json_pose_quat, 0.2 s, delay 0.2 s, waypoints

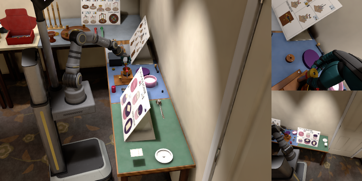R 483 260 127, 0 0 -100, 99 15 0, 20, tips 13 24 105, 20 56 106, 5 56 106. Base. Camera 28 -1488 1275, 23 75 -62, 96 -29 0
{"arm": {"position": [0.483, 0.260, 0.127], "rotation": [0.000, 0.652, 0.758, -0.001], "gripper": 0.020, "thumb": [0.013, 0.024, 0.105], "index": [0.020, 0.056, 0.106], "middle": [0.005, 0.056, 0.106]}, "base": [0.000, 0.000, 0.000]}

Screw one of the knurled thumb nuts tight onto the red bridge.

{"arm": {"position": [0.482, 0.260, 0.127], "rotation": [0.001, 0.689, 0.725, -0.001], "gripper": 0.002, "thumb": [0.016, 0.053, 0.091], "index": [0.017, 0.036, 0.099], "middle": [0.004, 0.041, 0.098]}}
